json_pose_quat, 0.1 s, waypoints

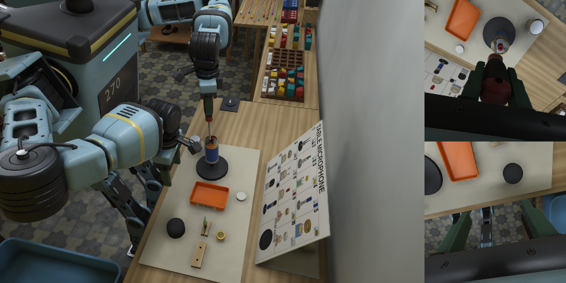R 335 -220 252, 0 -1 -100, 3 -100 1, 74. L 389 -5 330, 1 0 -100, -32 95 -1, 31. Base. Camera 582 -687 889, -18 68 -71, 97 24 -2
{"right": {"position": [0.335, -0.220, 0.252], "rotation": [0.005, 1.000, 0.013, -0.001], "gripper": 0.074}, "left": {"position": [0.389, -0.005, 0.330], "rotation": [0.007, -0.162, 0.987, -0.003], "gripper": 0.031}, "base": [0.000, 0.000, 0.000]}

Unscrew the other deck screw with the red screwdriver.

{"right": {"rotation": [0.006, 1.000, 0.016, -0.001]}, "left": {"position": [0.390, -0.004, 0.330], "rotation": [0.004, 0.180, 0.984, 0.000], "gripper": 0.000}, "base": [0.000, 0.000, 0.001]}
